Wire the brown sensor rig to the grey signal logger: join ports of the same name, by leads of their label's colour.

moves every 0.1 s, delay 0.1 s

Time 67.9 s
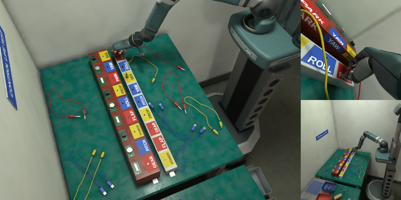C556 R451792522472594522404473490012t515529622i515568625m506543574e533671511

R504479496500500500500t503492502
R505472496500499500500t498503500m500500499
R505470496t496507499
R505472496t496508499m500499498
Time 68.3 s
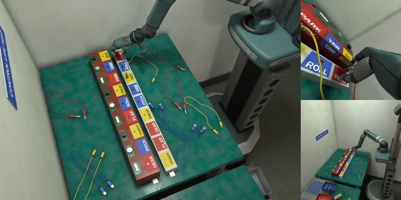C556 R453784520472594521404474490023t520518625i515568625m506544578e535663510

R503483497t497505500m500500498
Rm500500498
Rt499501500
hold
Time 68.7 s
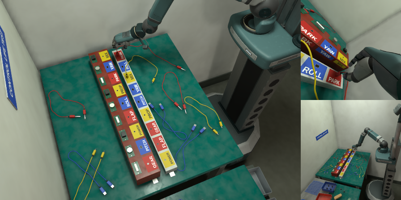C556 R454776519472594521404474489015t515526625i515567625m506544575e538656510

R501499500499501500500
R508492496495503499500
R518486491491506498500
R529489485487508497500
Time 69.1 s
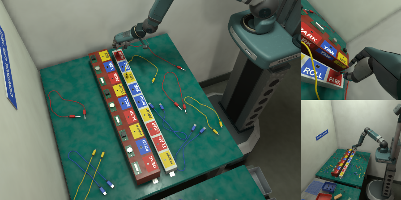C556 R455776519473594520404474491015t515526624i515567625m506544575e539654509

R537497481486509497500
R541504479486509497500
R542509478486508497500
R542512477487508497500
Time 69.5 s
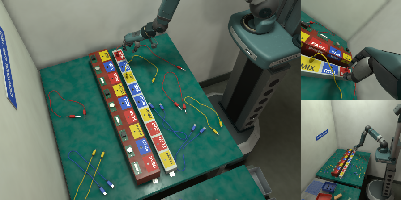C556 R471773510478598502403478510015t515526624i515567625m506544575e543646507

R541514478488508496500
R541517478488507496500
R540520478488507496500
R537523480488508496500
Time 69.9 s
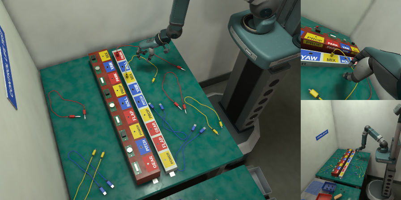C556 R490779500483597486404487525015t515526624i515567625m506544575e543645503

R533525482489508496500
R525525486491507496500
R516524491493506497500
R507515495496504498500
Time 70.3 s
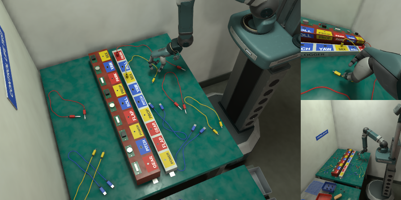C556 R504789492486595472407497537015t515526624i515567625m506544575e538653500

hold
R500500500500500500500
hold
R499501500
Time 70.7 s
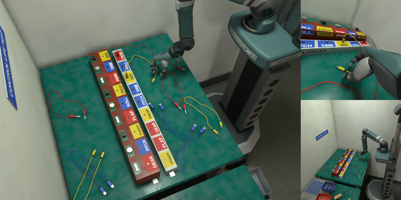C556 R506793491486594469409500540015t515526624i515567625m506544575e537657499

R494505496500499500500
R490509493500498500500
R489513493
R492516495500499500500
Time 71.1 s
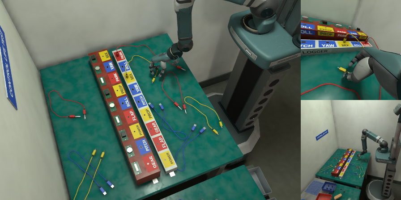C556 R504795489487594469408500539015t515526624i515567625m506544575e536659498

R495516497
R498514498
R499508499
hold
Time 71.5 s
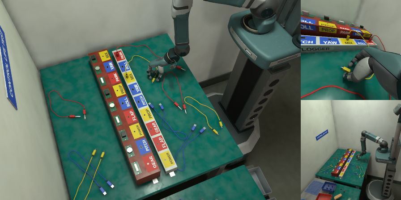C556 R502801488487594468408500538015t515526624i515567625m506544575e534666497

hold
Rt500505500i500495500
hold
Ri500495500
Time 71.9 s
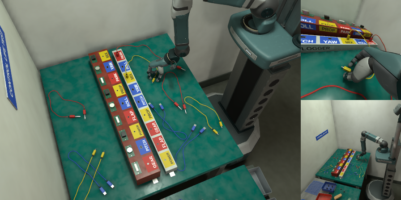C556 R502802488487594468408500538013t515527625i515565625m506544575e534666496

Rt500506500i500495500
Rt500506499i500495500
Rt500507499i500495500
Rt500508499i501495500
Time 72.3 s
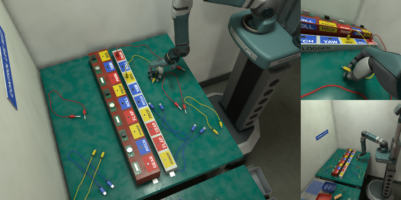C556 R502802488487594468408500538007t515530625i516559626m506544575e534666496

Ri501495500
Rt500506500i501494500
Rt499503499i500497499m500500499
Rt500506498i501494498m500500497
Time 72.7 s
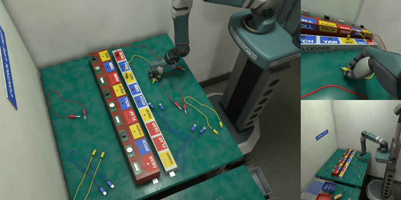C556 R502802488487594468408500538003t516532625i516556627m506544575e534666496

Ri501495497
R500501501500500501500t500510498i501493498m500500497
R500502501496505503500m500500497
R501503502492510504500
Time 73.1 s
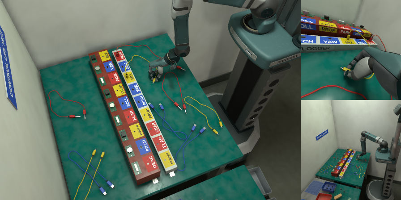C556 R502802488486594467408500539002t516533625i516555626m506544571e533666496

R501505502490511505500m500500497
R501506502489511506500
R501506501489511507500t502508498m500500497
R501507501489510508500
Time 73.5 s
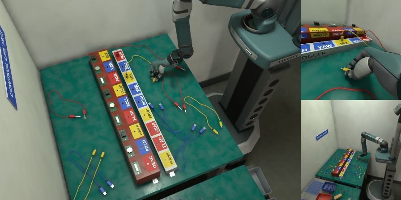C556 R502802488473586457416500554001t514534625i516556626m506544568e532670497

R501507501489510509500
R501507502489509509500
R500507502489508510500
R500507501489508510500
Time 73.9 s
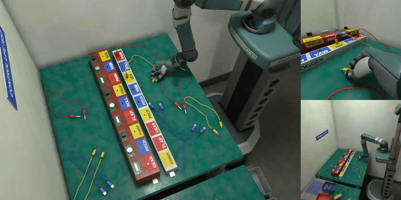C556 R502802488458576450423500564000t515535624i516557626m506544567e531678498

R501507501489507511500
R501507501489506511500
R501506501489506511500
R500506501490505511500
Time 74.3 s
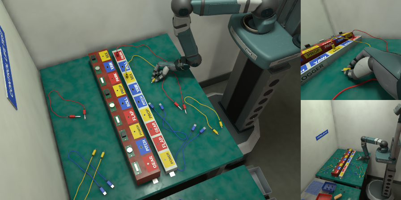C556 R502803488440556443431500572000t516535625i516557627m506544567e530690498

R500505501494503507500
hold
hold
R499501500t499508498i501490497
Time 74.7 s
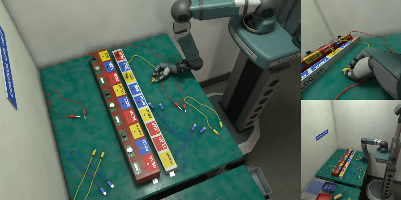C556 R502803488434547441433500575000t516535625i516557626m506544567e530698498

R499499500t499511496i502486495m500501498
R500496500t500512496
R500492500m500501497
R500487500t502511497i502488496
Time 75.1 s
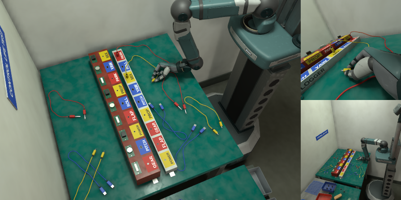C556 R502802488434547441433500575001t515535624i516556626m506545565e530697498

R500485500t501507498i501492497
R500490500i501493498m500499501
R500497500m500499502
Rm500499503
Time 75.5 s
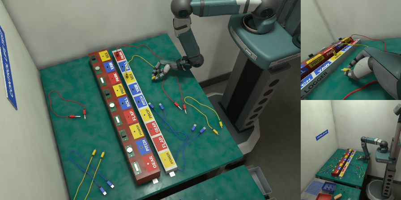C556 R502797488434547441433500575002t515534625i516556626m506545564e530692498

hold
R499498502501500500500t501508498i501491497
R492492509506500500500
R485485518512500499500m500500499
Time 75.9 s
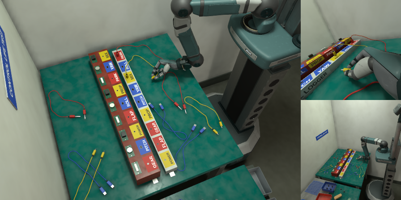C556 R502797488434547442434499575001t515534625i516556626m506544566e530691498

R481481524516499498500t501509498
R479480525518498498500
R479480525518498498500
R479480525518498497500
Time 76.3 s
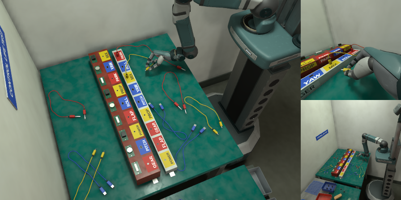C556 R493789499436562455432482571001t515534625i516556626m506544566e531679505

R478481523518497497500
R478481522518496497500
R478482521517496496500
R477483519517496496500
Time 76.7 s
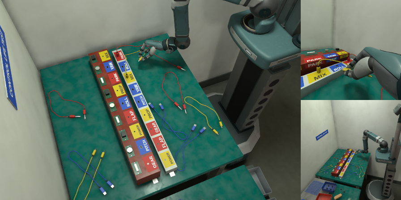C556 R484781510441575470427467560001t515534625i516556626m507544566e534666510

R477484517517495496500
R477485515517494496500
R476486513517494496500
R476487511516493496500
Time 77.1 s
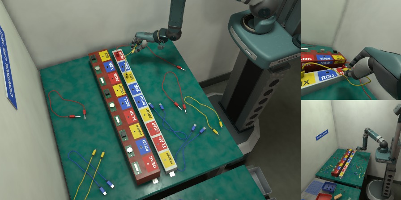C556 R474775517448584486420458544001t515534625i516556626m507544566e538657513

R476488508516493496500
R476489506516492497500
R476491503516492497500
R475493500515491496500
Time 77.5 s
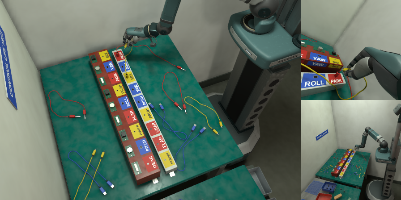C556 R463770521453588502414454523001t515534625i516556626m507544566e539653513

R475494498515491496500
R475494497515491497500t502510497
R475496495515490497500
R476498493515490497500
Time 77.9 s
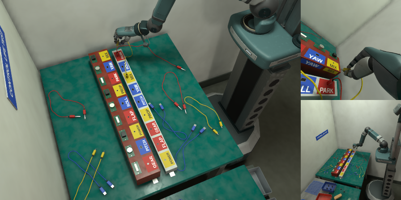C556 R452767521457589516410456500001t516534625i516556626m507544566e539653511

R477499492515490497500t501509497
R478499491515490498500
R479501491514490498500
R480502490514490498500
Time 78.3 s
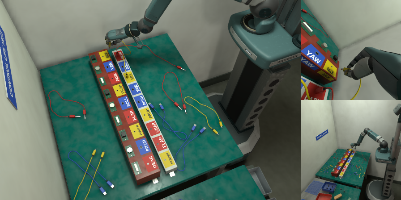C556 R443767518457586528410462479001t517535625i516556626m507544566e537657508

R482503490515490498500
R485505491515490498500
R487506492515490498500
R489508492514490498500
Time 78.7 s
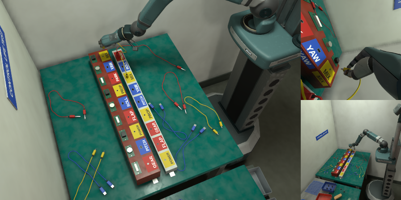C556 R435768515455580540414472458001t517535625i516556626m507544566e535662506

R492512494513492498500
R495517496510493499500
R499520498506497500500
R503519501502499500500
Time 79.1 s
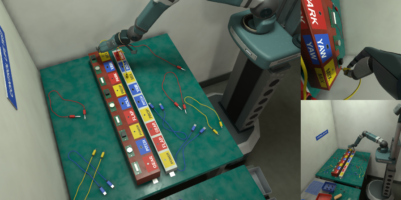C556 R431775513450572549420485442001t517535625i516556626m507544566e533668504

R503512501
Rt499509498
hold
hold
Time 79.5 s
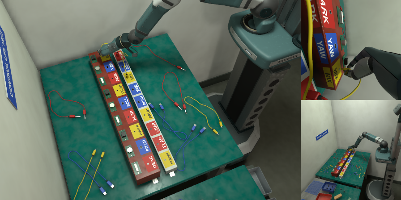C556 R432779513450571550420485442001t516534625i516556626m507544566e532672504

R501502499504498498500
R501505499507496497500
R501505499505497498500
R500504499
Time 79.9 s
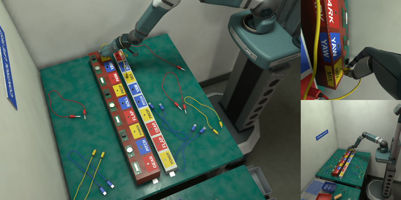C556 R432780513450570552422491438001t516534625i516556626m507544566e532673504

R500502498
R501501497
R502501499500500500500
R503501502
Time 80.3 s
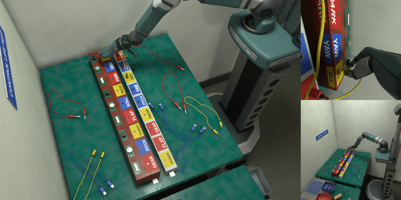C556 R432781512450569552423491437001t515534625i516556626m507544566e532673503

R502501504
R499501505500501500500
R496501504
R495501501t501510497i502490497m500501499
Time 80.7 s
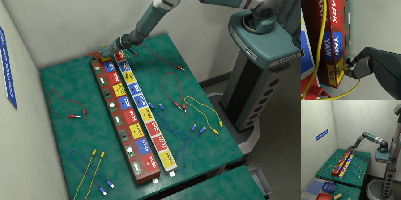C556 R433781514450569552422491438000t516535625i516556626m507544566e532673504

R496501498t501512496i502488496m500501498
R498501495500499500500t501513496i502487496
R501501494t502514495i502486495
R504501496t502513496i502487496m500500499
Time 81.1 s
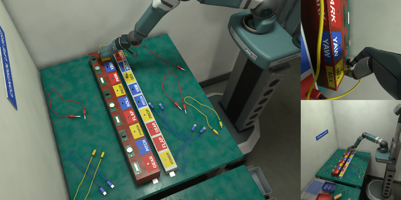C556 R431781513450569552423491437001t514535625i516556626m507545564e532674503

R505501499t503508497i502491497
R504501502
R502502505m500500501
R499502506500501499500t501509497
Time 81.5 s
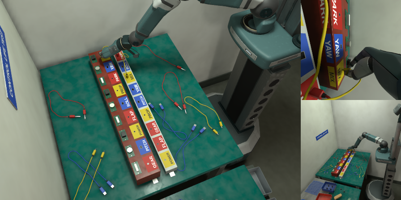C556 R433782513450569552423491437001t516535624i516556626m507545563e532674503

R497503504t501510497i501489496
R496503501500500500500t501512497i502487496m500500499
R497503498t501513496i502486495
R498504497t502515496i503485495
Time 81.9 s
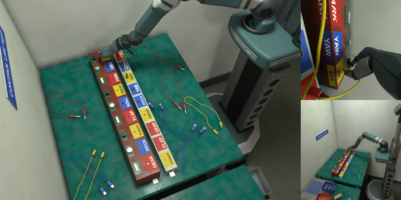C556 R432782513450569552422491438000t515535624i516556626m507545564e532675504

R501504498t503516495i503483494
R503503500
Rt504514495
hold
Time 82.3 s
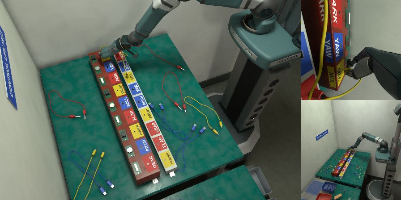C556 R432782513450569552423491437000t515537624i518557627m507545563e531675503

hold
R501503502495503502500t504512496i501483494
R502503503489507504500t504511496i500484494
R502503503487508502500t504511497i500485495
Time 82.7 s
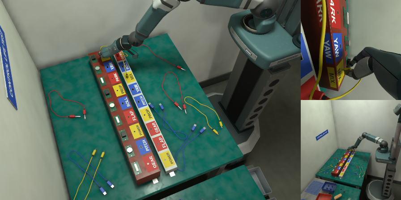C556 R432782513450570551422488439000t515537624i518557627m507545563e531675504

R500502503487508499500i501486495
R499501502487508496500t505511497i502487496
R498501502487508494500
R498501502487508493500
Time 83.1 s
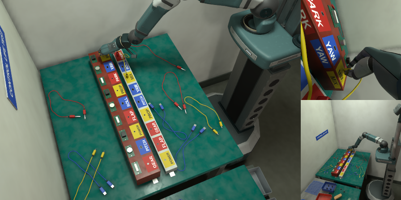C556 R433782513455579542415477452000t515536624i516557627m507545563e532674505

R499501502487509493500i502488496
R499501501487509495500
R499501501487509496500
R499501501487510496500
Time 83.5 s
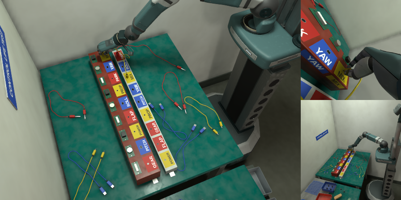C556 R432782514469590530407477470000t515536625i516557627m507545563e532673506

R499501501488510496500
R499502501493506498500
R500502500
hold
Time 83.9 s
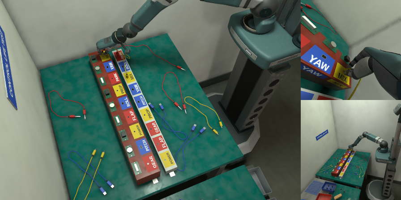C556 R432782514475594521404478483000t515535625i516556627m507545563e532673507

hold
R500504498t505514496i503486495
R501506498499500499500t505521492i504478491m500500501
R501509498t506527488i505472487
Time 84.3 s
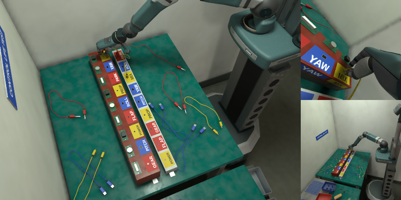C556 R432782514475594521404478483000t515536625i516557627m507545563e532673507

R501510498
R500510498t503526489i505470486m500500499
R499509498
R501508497
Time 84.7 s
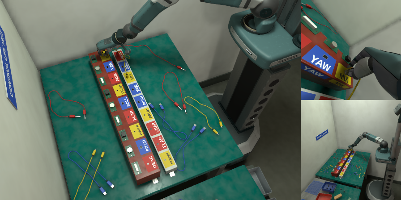C556 R432783514475595520404478484000t514537624i516557627m507545563e532674507

R503507497
R503507499
R503507500
R503507502
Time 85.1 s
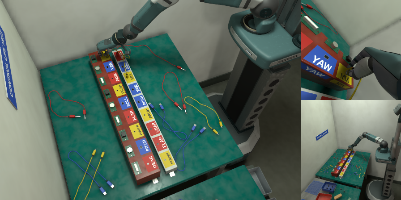C556 R432783513474595520404478484000t512538624i516557627m507545563e532674506

R502507502
R500507502
R499507501500500499500
R500507500
